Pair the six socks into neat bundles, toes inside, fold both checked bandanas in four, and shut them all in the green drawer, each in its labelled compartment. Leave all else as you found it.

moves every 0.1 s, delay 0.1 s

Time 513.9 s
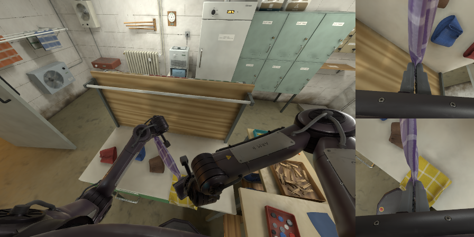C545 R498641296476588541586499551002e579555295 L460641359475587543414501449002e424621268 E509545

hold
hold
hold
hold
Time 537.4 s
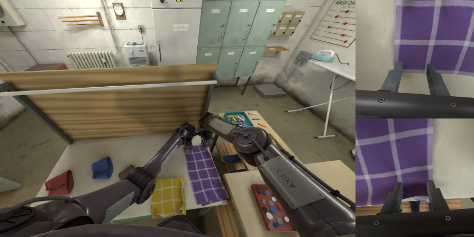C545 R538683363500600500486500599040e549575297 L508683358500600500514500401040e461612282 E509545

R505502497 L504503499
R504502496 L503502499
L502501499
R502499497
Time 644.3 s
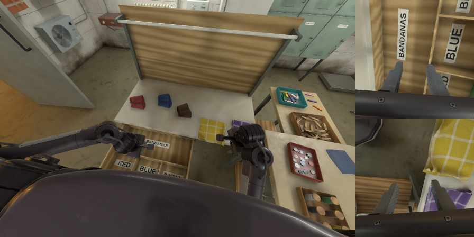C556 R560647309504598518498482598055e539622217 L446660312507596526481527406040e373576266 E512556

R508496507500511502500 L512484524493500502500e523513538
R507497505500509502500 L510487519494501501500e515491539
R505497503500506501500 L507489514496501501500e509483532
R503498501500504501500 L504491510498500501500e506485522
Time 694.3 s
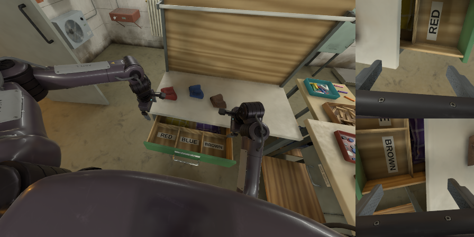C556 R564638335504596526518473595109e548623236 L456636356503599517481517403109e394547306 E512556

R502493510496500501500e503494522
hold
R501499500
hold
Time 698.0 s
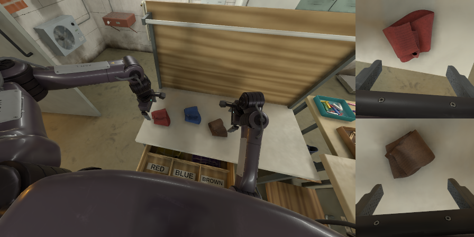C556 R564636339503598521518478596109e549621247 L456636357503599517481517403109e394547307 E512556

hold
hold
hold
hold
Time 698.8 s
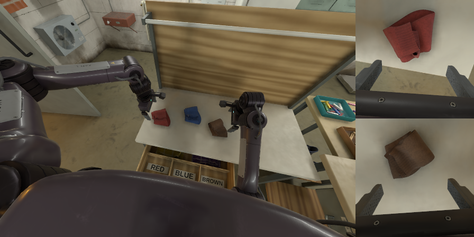C556 R564636339503598521518478596109e552621246 L456636357503599517481517403109e394547306 E512556

Re515498502
Re515498503
Re515497504
Re514496505
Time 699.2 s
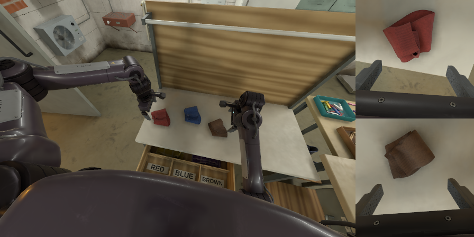C556 R564636339503598521518478596109e559621245 L456636357503599517481517403109e394547306 E512556

R500500499500501500500 L501500499500498500500
R500501499500502501500 L501501499500496500500
R499502499499504501500 L502501500499492499500
R499503499499506501500 L502502501499489499500
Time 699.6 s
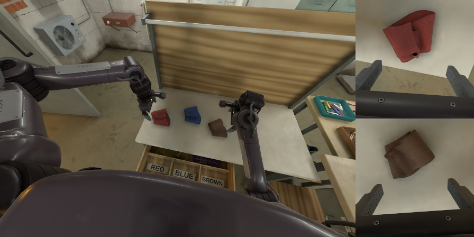C556 R564637339503598521520478596109e563620246 L456637357503599517484517403109e394547307 E512556

R499503500499508501500 L502503501499486498500
R499504500499509502500 L503503501498484498500
R499504500499509502500 L503503501498483498500
R498505500499509502500 L503503501498483499500
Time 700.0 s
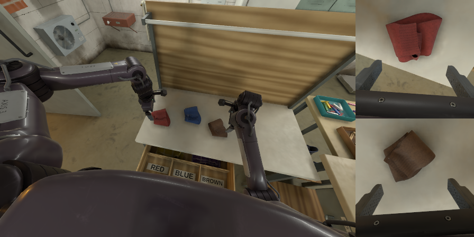C556 R564638340504598519531481593109e563620247 L457638358503599515505515401109e396548308 E512556

R498505499499509502500 L503503501499483499500
R498505499498509502500 L503504501499483498500
R498504500498509502500 L502504501498483498500
R499504500499509502500 L503503501498484498500
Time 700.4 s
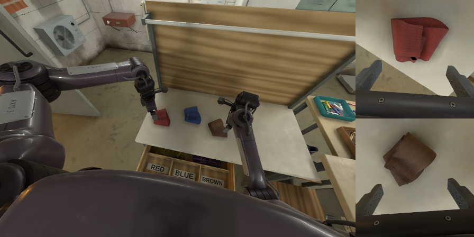C556 R563641340503599516544484588109e564619248 L458640359501599513531512406109e398551310 E512556

R498505500499509502500 L503503501498484498500
R498505499499509501500 L503504501498483498500
R498504499499509501500 L503504501499483498500e508501505
R499504500499509502500 L503504501499483499500
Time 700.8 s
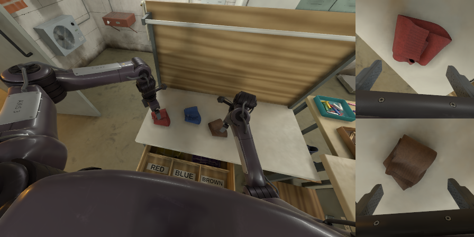C556 R562643340503599514557487581109e564619249 L459642360501599510554508416109e401553311 E512556

R499504500498509502500 L503503502499483499500
R498504500498509501500 L503503501498484499500
R498504500499509501500 L502504500498484499500
R498504500499509501500 L502504500499483499500
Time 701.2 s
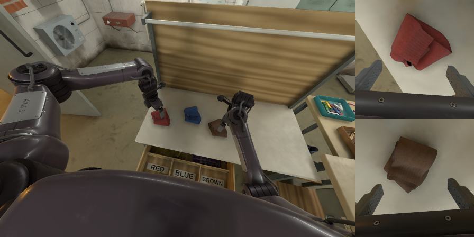C556 R561645341503599511568490573109e564618251 L460644361501600508574505433109e403553312 E512556

R498503500498510501500 L502503500499483500500
R498503500498510501500 L502504500499483500500
R499503500498509501500 L502504500499483499500
R498503500498509501500 L502504501499483499500
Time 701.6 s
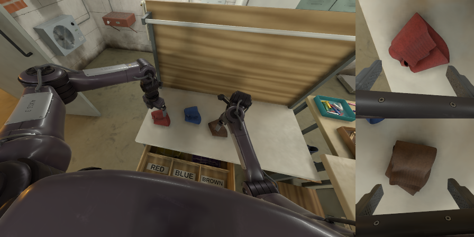C556 R560647341503600508577493564109e564618253 L461645361500600506587503451109e405556313 E512556

R498503500499510501500 L503504500498484500500
R498503500499510502500 L502504500498484500500
R498503500498509502500 L502503500499483500500
R498503500498509501500 L502504500499483500500
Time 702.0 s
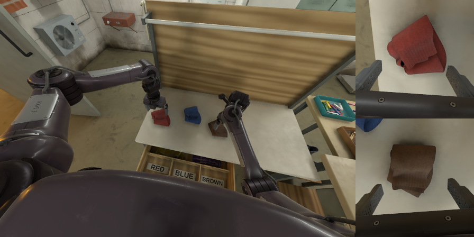C556 R559649342502600505586496550109e564617255 L461648362500600503598501478109e408558314 E512556

R498503500498509501500 L503504500499483499500
R498504499498509501500e500495508 L502503500499483499500
R498503500499509501500 L502503500499485500500
R499502500499507500500 L502503500499488500500
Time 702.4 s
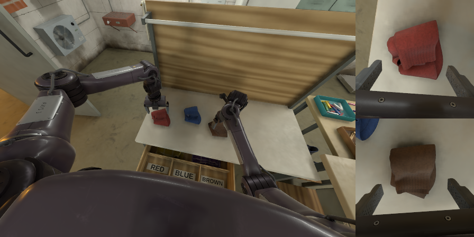C556 R558651342500600501593499538109e563616257 L462650362500600501600500505109e409560315 E512556

R499501499499505500500 L502502499499491500500
R500501499 L501500499500494500500
R500500499500501501500
hold
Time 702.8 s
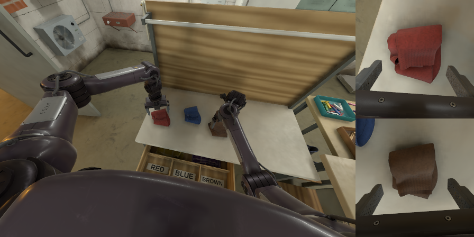C556 R557652342501600500595499530109e563615258 L463651363500600500598500519109e411562315 E512556

hold
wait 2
R501501499 L500501500
R501502498 L499503501
R500505498 L499506502
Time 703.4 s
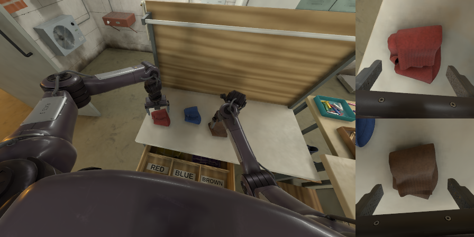C556 R557652342500600500595500530109e563615258 L463652363500600500598500519109e411562315 E512556

R500507499500500499500 L499508503500500499500
R501510499 L499509503
R501511498 L499510502e509502504
R500511498 L500511501500500500500
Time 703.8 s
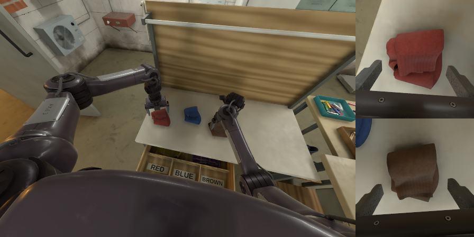C556 R557655342501600500595500530109e562616258 L462655365500600500598500519109e412564315 E512556

R500510499 L500510501
R501511499 L500510499
R500511499 L500510499
R500510499 L500510498
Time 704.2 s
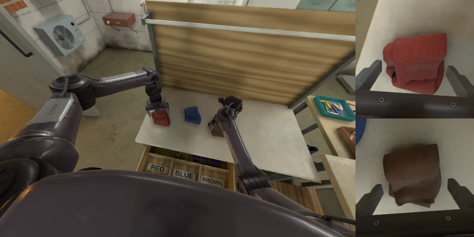C556 R557660342500600500595500530109e559617257 L462660365501600500598499520109e414565316 E512556

R500510499 L501510498
R501509499 L501509499
R501507499 L500507499
R501505499 L500505499
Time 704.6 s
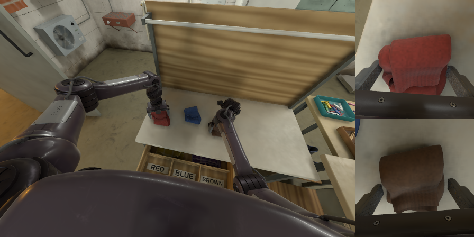C556 R557665342500600500595500530109e556617256 L462665365501600500598499519109e415567315 E512556

R500503499 L500503499
hold
hold
hold
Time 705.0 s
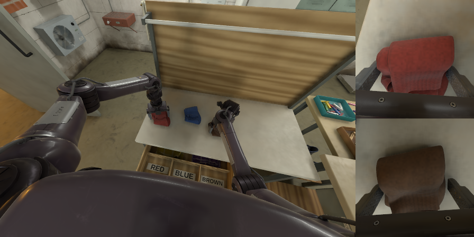C556 R557667342501600500595500530109e555617256 L462667365501600500598500519109e416568315 E512556

hold
hold
R500499498 L501498499
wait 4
L500500498
R501500499 L500501498
L500502499
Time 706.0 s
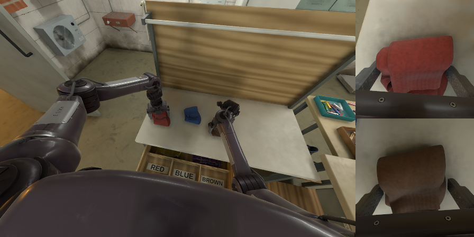C556 R557667342501600500595500530109e555617256 L462667365501600500598499519109e416568315 E512556

R500500499 L500502499
R500500499 L500502498
R500500499 L500502498
hold
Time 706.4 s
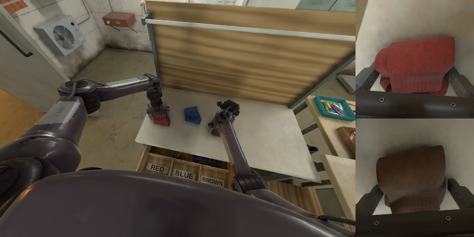C556 R557667342501600500595499530109e555617256 L462668365501600500598499520109e416569315 E512556

L500501498
hold
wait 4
R501501499
R501502499
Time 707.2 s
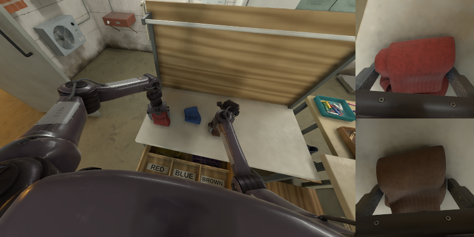C556 R557667342501600500595499530109e555617256 L462668366501600500598499519109e416569315 E512556

R500502498
hold
hold
hold
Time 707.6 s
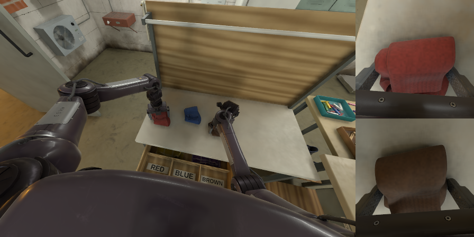C556 R557668342501600500595500530109e554618256 L462668366501600500598499519109e416569315 E512556

R501499499500501500497 L500501498500500501497
hold
R500499499500500500496
L500501498500500501496
R500499499500500500497
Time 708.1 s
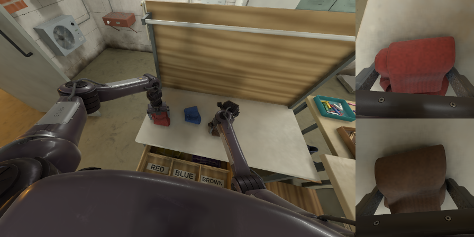C556 R557668342501600500596500529105e554617256 L462668366501600500598499519109e416569315 E512556

L499501498499500501497
R501500499500500500497
L499501498500500501497
R500499499501500500497
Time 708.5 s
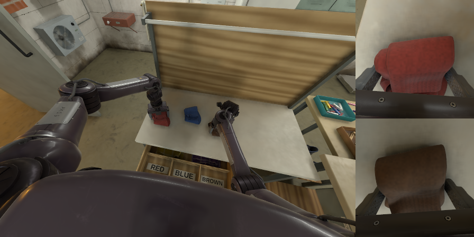C556 R557668342501600500596499529099e554617256 L462668366501600500598499519103e416569316 E512556

L499501498500500501497
R500499499500500500497
L499501498500500501497
R500500499500500500497
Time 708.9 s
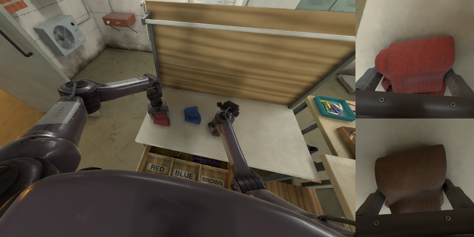C556 R557668342501600500596499529093e554618256 L462668366501600500598499519097e416569316 E512556

R500500499 L499501498500500501497
R500499499500500500497
L499501498500499501497
R500499499500500500497
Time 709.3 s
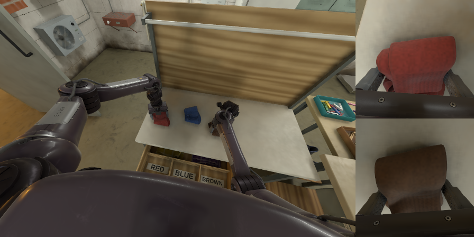C556 R557668342501600500596499529087e554618256 L462668366501600500598499519091e416569315 E512556

L499501498499500501497
R501499499500500500497
L499501498500500501497
R500499499500500500497
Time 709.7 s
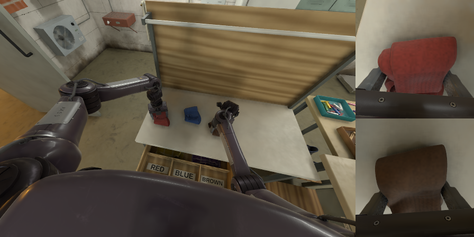C556 R557668342501600500596499529082e554617256 L463668366501600500598499520086e416569316 E512556

L499501498500500501497
R500500499500500500497
L499501498500500501497
R500499499500500500497
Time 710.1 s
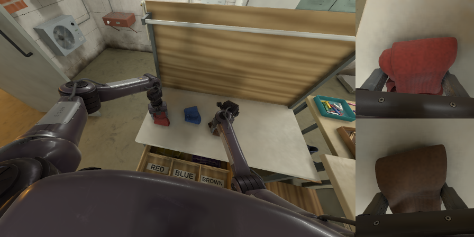C556 R557668342501600500596499530076e554617256 L463668366501600500598499520080e416569316 E512556

L498501498500500501497
R500499499500500500497
L499501497500500501497
R500500499500500500497
